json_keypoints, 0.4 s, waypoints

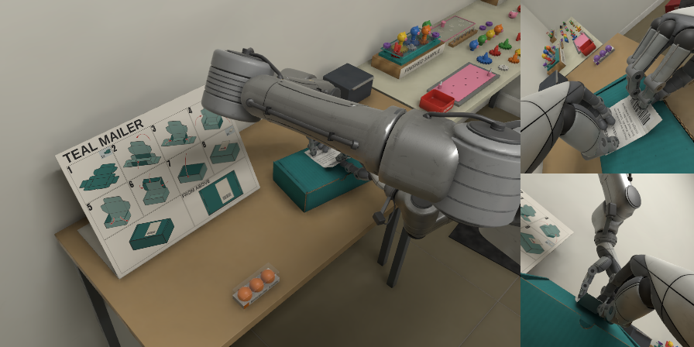R 537 -1 96, 84 1 -54, 54 1 84, 0, tips 17 42 134, 25 57 135, 6 58 135, -11 54 131. L 617 13 84, -1 11 -99, -11 99 11, 19, tips 16 -33 134, 25 -68 135, 7 -68 135, -11 -70 131. Base. Camera -121 698 916, 61 -41 -68, -56 -83 0
{"right": {"points": [435.9, -2.8, 160.7, 531.5, -1.2, 87.5, 542.3, -1.1, 104.3], "thumb": [17.2, 42.0, 133.9], "index": [24.9, 56.8, 135.2], "middle": [6.0, 58.0, 134.7], "ring": [-11.5, 53.9, 131.0]}, "left": {"points": [617.4, 0.2, 203.7, 614.5, 32.0, 86.5, 619.0, -6.3, 82.4], "thumb": [15.7, -32.9, 134.0], "index": [25.0, -67.6, 135.1], "middle": [6.7, -68.2, 135.0], "ring": [-11.4, -69.6, 131.2]}, "base": [0.0, 0.0, 0.000]}

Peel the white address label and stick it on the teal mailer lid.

{"right": {"points": [436.4, -3.8, 161.4, 525.3, -2.3, 77.8, 549.3, -2.0, 115.2], "thumb": [14.6, 26.8, 133.8], "index": [24.9, 68.5, 135.2], "middle": [6.0, 68.1, 134.6], "ring": [-11.5, 66.8, 131.0]}, "left": {"points": [617.7, 1.9, 197.6, 613.7, 37.5, 81.0, 618.8, -6.3, 75.9], "thumb": [15.5, -33.1, 134.0], "index": [24.9, -74.6, 137.2], "middle": [7.1, -72.2, 137.1]}, "base": [0.0, 0.2, 0.000]}
